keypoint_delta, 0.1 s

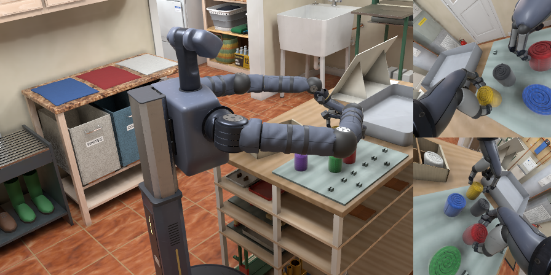R 499 891 1576, 0 100 -1, 41 0 91, 46, tips 15 16 124, 24 77 125, 6 77 125, -10 40 61, -21 40 55. L 495 891 1750, 0 100 0, -100 0 9, 46, tips 15 -16 124, 24 -77 125, 6 -77 125, -10 -40 63, -21 -39 56. Base. Camera 973, -4 45 89, 100 9 0

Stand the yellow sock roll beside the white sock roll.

R499465500507500514495499487t501515497i499491499m500493498r500500498l500500499 L499466500516500499486500501t501486498i499507499m500507498r500500497l500500498 B500500500
